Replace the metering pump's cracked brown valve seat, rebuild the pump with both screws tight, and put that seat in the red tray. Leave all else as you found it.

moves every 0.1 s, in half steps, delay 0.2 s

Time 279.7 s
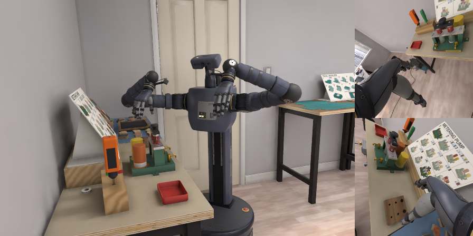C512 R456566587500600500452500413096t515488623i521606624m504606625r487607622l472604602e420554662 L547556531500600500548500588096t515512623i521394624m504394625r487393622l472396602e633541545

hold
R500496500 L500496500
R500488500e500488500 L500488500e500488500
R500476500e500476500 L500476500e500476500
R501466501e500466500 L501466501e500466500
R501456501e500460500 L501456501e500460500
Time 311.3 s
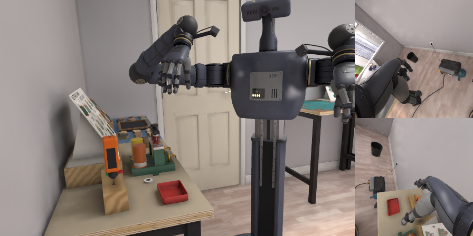C512 R501521449500600500457500410096t515488623i521606624m504606625r487607622l472604602e460509521 L596540399500600500537500593039t515491616i514416616m507457574r490460566l479461560e685510417

B500500453
B500500445
R497500500 L497502497500502500500 B500500439
B500500433
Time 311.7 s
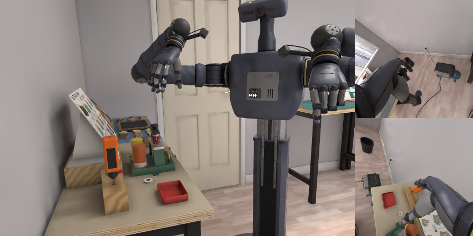C512 R492520462500600500446500416096t515488623i521606624m504606625r487607622l472604602e460509536 L580540401500600500548500588039t515491616i514416616m507457574r490460566l479461560e672510408

B500500428
R500500503 L499498504 B500500424
B500500423
B500500422
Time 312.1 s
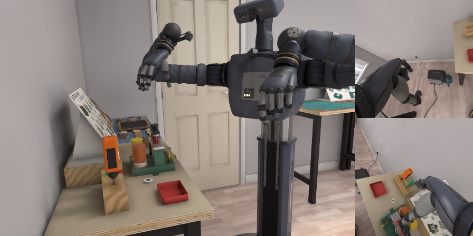C512 R480520486500600500429500429096t515488623i521606624m504606625r487607622l472604602e465509565 L553540408500600500566500575039t515491616i514416616m507457574r490460566l479461560e646510396

B500500422
B500500424
B500500427
B500500432
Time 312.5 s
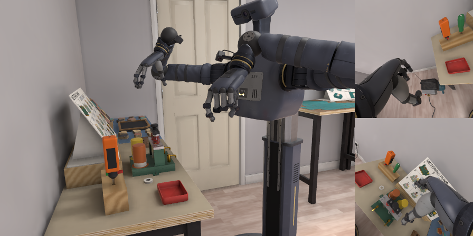C512 R473521516500600500414500448096t515488623i521606624m504606625r487607622l472604602e478509596 L525540423500600500582500557039t515491616i514416616m507457574r490460566l479461560e613510389

B500500438
B500500445
L503500497 B500500453
B500500462
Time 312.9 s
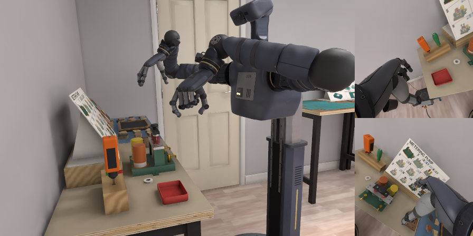C512 R474521542500600500406500467096t515488623i521606624m504606625r487607622l472604602e495509620 L505540440500600500592500539039t515491616i514416616m507457574r490460566l479461560e583510389

B500500471
R500498497 B500500480
B500500491
R501500496 L501500496
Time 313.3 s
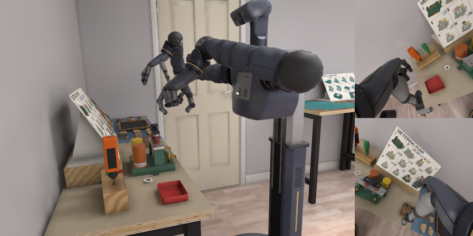C512 R476521556500600500403500477096t515488623i521606624m504606625r487607622l472604602e507509632 L497540451500600500596500529039t515491616i514416616m507457574r490460566l479461560e566510392

hold
hold
hold
hold
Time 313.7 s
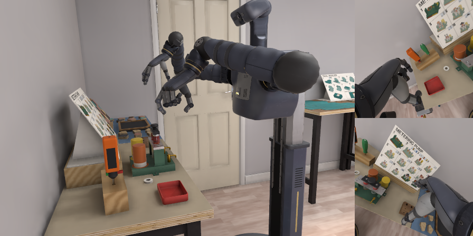C512 R476521556500600500402500478096t515488623i521606624m504606625r487607622l472604602e508509634 L496540451500600500596500528039t515491616i514416616m507457574r490460566l479461560e565510393

Li501499501
Lt500503503i501496505m499500507
Lt502509507i504488508m498495526
Lt501515507i505484507m499471544
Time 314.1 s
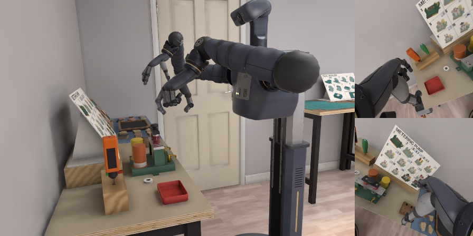C512 R476521556500600500402500478096t515488623i521606624m504606625r487607622l472604602e508509633 L496540452500600500596500528040t515491616i515415617m507457574r490460566l479461560e565510393

Lt499515504i506488503m502447540
Lt499511501i502496501m503447523
Lt500506500i503498500m500467505
Lt500502500i502498500m499484500
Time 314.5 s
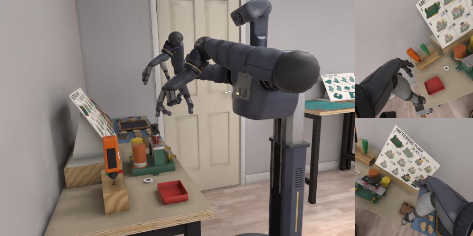C512 R476521556500600500402500478096t515488623i521606624m504606625r487607622l472604602e508509633 L496540451500600500596500528085t515508623i521397624m507419624r490460566l479461560e565510393

Lt500501500m499492500
hold
R500504494t500505501i500495501m500494500r500494500l500496502 L493500499t500495501i500506501m500507500
R499516480t500512501i500488501m500488500r500488500l500491505 L470500492t500489501i500512501m500512500
